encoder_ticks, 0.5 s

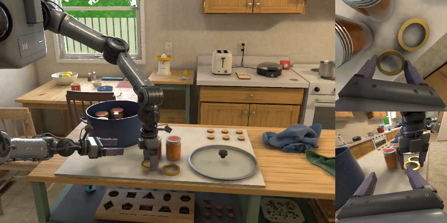R joints 1 18 -82 86 56 -4 -160, 350 44 104, 90 39 -21, 40 -92 0, 84. L joints 66 -1 -110 52 -60 -8 -14, 487 7 45, 1 0 -100, 35 -94 0, 73. Torso joints 709. Base. Camera 536 -1072 665, 2 94 -34, 100 -2 0
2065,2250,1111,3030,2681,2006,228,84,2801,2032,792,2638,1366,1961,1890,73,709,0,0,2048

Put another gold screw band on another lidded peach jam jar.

2106,2199,1138,2950,2637,2000,263,84,2867,2155,924,2858,1218,1896,2438,63,709,0,0,2048
